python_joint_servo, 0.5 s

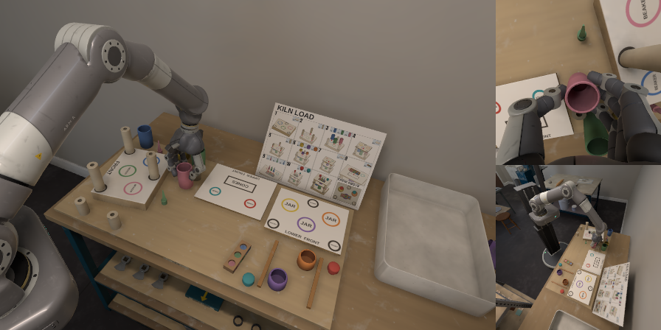R joints -29 60 -8 76 -5 63 -100, 618 259 915, -16 -3 -99, -17 98 0, 47, tips 0 -31 174, 30 24 176, 0 40 179, -30 25 176. Torso joints 899. Base. Camera 174 -448 1711, 54 50 -67, 73 -68 8
arm.servo_j([-0.505, 1.053, -0.140, 1.323, -0.095, 1.093, -1.747])
arm.gripper.move(0.047)
arm.move_thumb(0.000, -0.031, 0.174)
arm.move_index(0.030, 0.024, 0.176)
arm.move_middle(0.000, 0.040, 0.179)
arm.move_ring(-0.030, 0.025, 0.176)
torso.move(0.899)
base.move(0.000, 0.000, 0.000)

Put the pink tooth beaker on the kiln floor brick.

arm.servo_j([-0.570, 0.821, -0.187, 1.438, -0.126, 1.242, -1.700])
arm.gripper.move(0.033)
arm.move_thumb(0.000, -0.027, 0.174)
arm.move_index(0.030, 0.028, 0.177)
arm.move_middle(0.000, 0.027, 0.177)
arm.move_ring(-0.030, 0.027, 0.177)
